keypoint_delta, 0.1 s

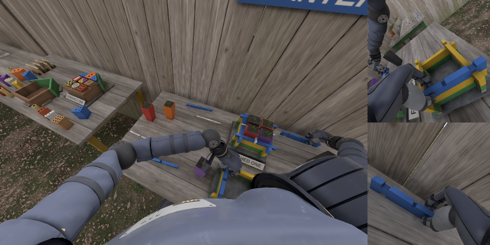R 759 674 341, 4 99 9, 45 -10 89, 11, tips 15 34 126, 25 60 126, 7 60 126, -10 40 66, -21 39 60. L 196 582 143, 5 100 -7, -91 7 40, 13, tips 15 -32 125, 24 -60 126, 6 -61 125, -10 -43 56, -22 -41 51. Base. Camera 701, 0 82 58, 100 0 0

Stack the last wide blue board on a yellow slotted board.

R500500499505499511495502491t502512495i498496497m499496497r500500498l500500498 L487466504494501501510500499t500504500i500495500m500495500r500500501l500500501 B500500500
